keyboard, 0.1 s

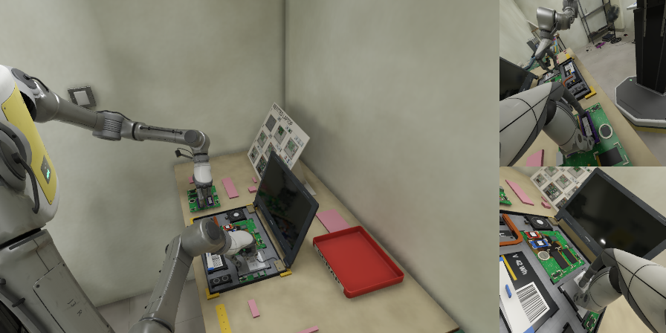R -64 724 647, 7 100 5, 76 -9 65, 5, tips 16 35 134, 17 66 136, 7 47 80, -11 43 71. L -239 725 964, -13 99 -3, -31 -1 95, 31, tips 13 -18 134, 16 -82 136, 7 -48 68, -11 -47 60. Base. Camera 1602, -3 52 86, 100 6 0

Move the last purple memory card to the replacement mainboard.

L> f1 w1 x15 thumb 0 0 1
